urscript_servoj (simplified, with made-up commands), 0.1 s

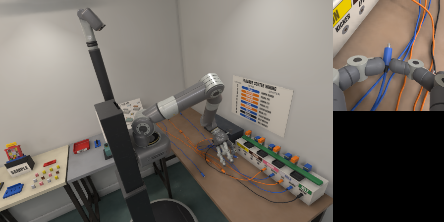R joints 27 63 35 115 103 -90 82, 545 -161 58, 14 -72 -68, -90 -37 22, 5, tips 0 -18 158, 30 95 176, 0 11 161, -30 95 176. Torso joints 844. Base. Camera -148 -779 882, 36 82 -45, 88 -46 -14
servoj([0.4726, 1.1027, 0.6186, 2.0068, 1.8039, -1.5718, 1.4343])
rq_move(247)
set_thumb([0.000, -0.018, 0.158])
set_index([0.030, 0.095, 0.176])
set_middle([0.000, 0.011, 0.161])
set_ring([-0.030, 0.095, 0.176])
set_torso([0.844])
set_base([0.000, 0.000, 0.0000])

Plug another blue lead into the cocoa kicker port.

servoj([0.5236, 1.0923, 0.6003, 2.0837, 1.6382, -1.5625, 1.3756])
rq_move(255)
set_thumb([0.000, -0.010, 0.154])
set_middle([0.000, -0.001, 0.154])
set_ring([-0.030, 0.094, 0.177])
set_base([0.000, 0.000, 0.0003])
